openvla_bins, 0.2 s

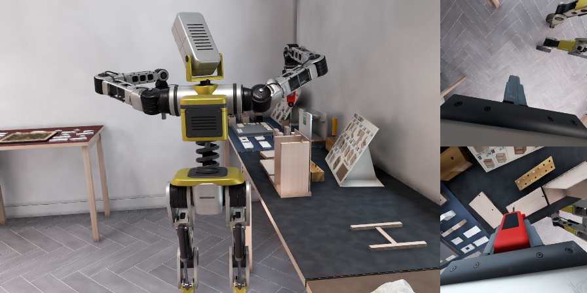R 359 -273 1973, 3 97 26, -22 26 -94, 42. L -284 -150 1971, 4 96 26, -3 26 -96, 0. Base. Camera 1432, -3 -97 -25

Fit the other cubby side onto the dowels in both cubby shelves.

129 128 128 128 128 128 74 129 128 128 128 128 128 0 131 128 110
